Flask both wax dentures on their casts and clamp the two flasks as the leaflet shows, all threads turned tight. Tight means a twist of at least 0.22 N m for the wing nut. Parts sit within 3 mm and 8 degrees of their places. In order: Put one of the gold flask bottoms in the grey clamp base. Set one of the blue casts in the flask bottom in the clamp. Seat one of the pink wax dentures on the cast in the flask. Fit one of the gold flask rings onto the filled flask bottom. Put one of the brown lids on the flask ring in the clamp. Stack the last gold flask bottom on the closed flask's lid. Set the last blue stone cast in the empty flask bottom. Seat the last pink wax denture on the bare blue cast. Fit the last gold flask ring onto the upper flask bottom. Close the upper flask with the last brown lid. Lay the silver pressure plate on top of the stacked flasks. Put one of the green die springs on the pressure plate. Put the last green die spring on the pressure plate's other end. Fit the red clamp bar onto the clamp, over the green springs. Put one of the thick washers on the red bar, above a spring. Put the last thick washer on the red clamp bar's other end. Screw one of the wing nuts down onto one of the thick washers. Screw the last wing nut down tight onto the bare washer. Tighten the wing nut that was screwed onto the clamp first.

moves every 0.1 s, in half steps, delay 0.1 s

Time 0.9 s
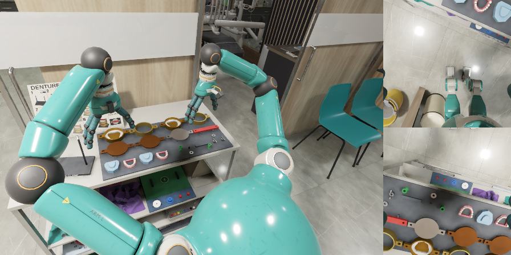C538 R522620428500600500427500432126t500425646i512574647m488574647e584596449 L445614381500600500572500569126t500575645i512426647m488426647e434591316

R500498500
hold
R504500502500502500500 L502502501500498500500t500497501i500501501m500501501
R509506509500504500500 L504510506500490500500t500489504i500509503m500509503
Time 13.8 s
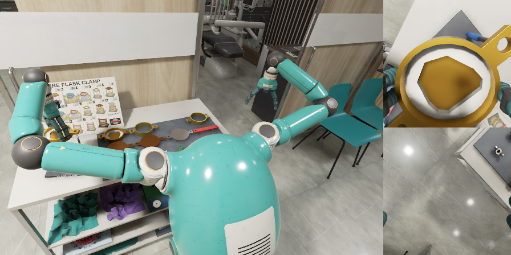C538 R603640488500600500405500532126t500425646i512574647m488574647e656614448 L374650418500600498419501559097t500559646i512445647m488445647e403612353

L500508500
L500506500
L502506500
L502504498
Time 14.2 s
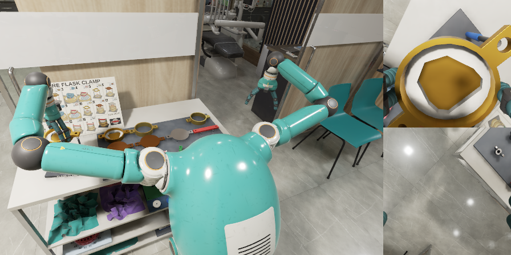C538 R603640488500600500405500532126t500425646i512574647m488574647e656614448 L374653419500600499419501559097t500559646i512445647m488445647e403612353

L500502498
hold
hold
L502496500
hold
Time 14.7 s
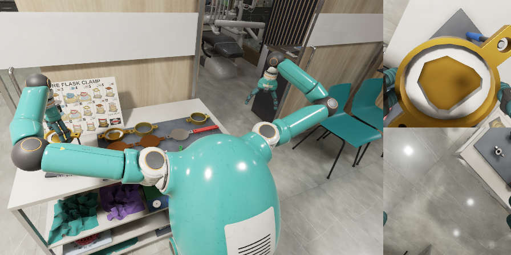C538 R603640488500600500405500532126t500425646i512574647m488574647e656614448 L374654419500600499419501559097t500559646i512445647m488445647e403613353

hold
hold
L500508500
L500524500
L500550498
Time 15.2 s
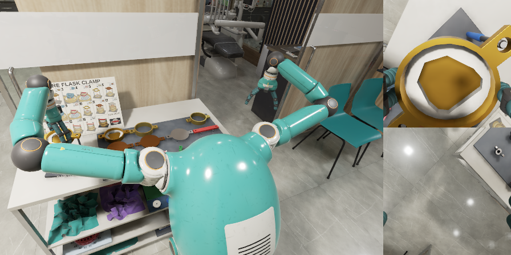C538 R603640488500600500405500532126t500425646i512574647m488574647e656614448 L374656419500600499419501559097t500559646i512445647m488445647e403613353

L502570498
L502584500
L500590498
L500592498
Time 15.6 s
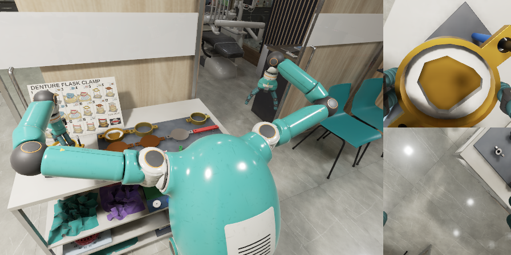C538 R603640488500600500405500532126t500425646i512574647m488574647e656614448 L374673419500600499419501559097t500559646i512445647m488445647e403615351

L500588498
L500572498
L500552498
L502534498
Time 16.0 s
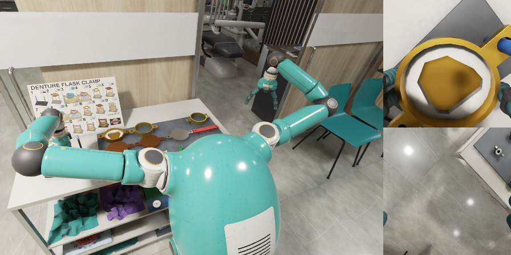C538 R603640488500600500405500532126t500425646i512574647m488574647e656614448 L373692418500600499419501559097t500559646i512445647m488445647e402617352

L502518498
hold
L500500498500500500500
hold
hold
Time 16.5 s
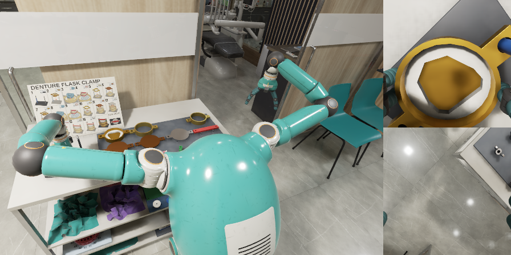C538 R603640488500600500405500532126t500425646i512574647m488574647e656614448 L374696418499600499419500559098t500559646i512445647m488445647e402617353

L500502498t500469499i500523501m500523501
Lt500479502i500515502m500515502
Lt500499503i500498503m500498503
Lt500510501i500490501m500490501
Lt500512500i500483499m500483499
Lt500510499i500486498m500486498
hold
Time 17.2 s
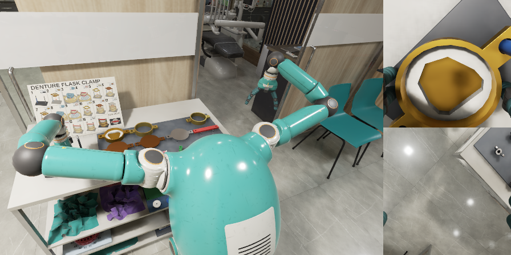C538 R603640488500600500405500532126t500425646i512574647m488574647e656614448 L374696418500600499419500559116t500568647i512435648m488434648e402618353

Lt500505498i500497499m500497499
Lt500503499
L500494502t500493499i500508499m500508499
L500482502t500488500i500511500m500511500
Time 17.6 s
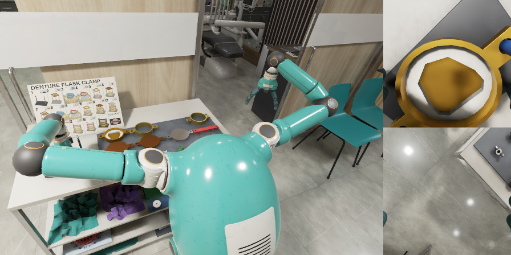C538 R603640488500600500405500532126t500425646i512574647m488574647e656614448 L374696418500600499419500559126t500575646i512427647m488427647e402618352

L500460500t500489500i500511500m500511500
L500434500t500491500i500511500m500511500
L500410500t500493500i500511500m500511500
L500392500t500494500i500511500m500511500
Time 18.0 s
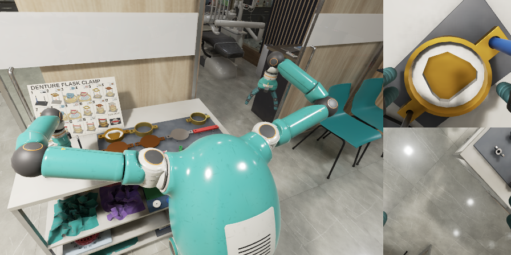C538 R603640488500600500405500532126t500425646i512574647m488574647e656614448 L374687418500600499419500559104t500562646i512440647m488440647e402617351

L500384500t500494500i500511500m500511500
L500382502t500494499i500511496m500511496
L509386505500510500500t500493499i500511492m500511492
L525394507500526500500t500492500i500513485m500513485
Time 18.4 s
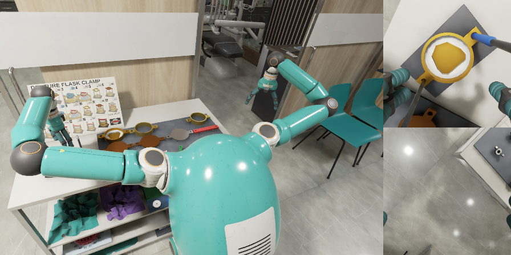C538 R603640488500600500405500532126t500425646i512574647m488574647e656614448 L374662418500600500419500559082t500554646i512455646m488455646e403614351

L553422513498550500500t500491496i500512487m500512487
L584466522498580500500t500491493i500504493m500504493
L601494526500598500500t500491490i500503498m500503498
L607500527500604500500t500488487i500502499m500502499e503490508
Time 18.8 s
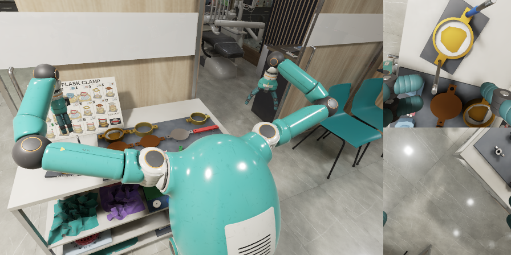C538 R603640488500600500405500532126t500425646i512574647m488574647e656614448 L385645422500600499447500585056t500542642i512470631m488470631e403612354

L607502529498604500500t500490493i500501499m500501499e504482517
L607504529498604498500t500495501i500505498m500505498
L605516527498602498500t500506504i500501500m500501500
L603536526500602498500t500501498
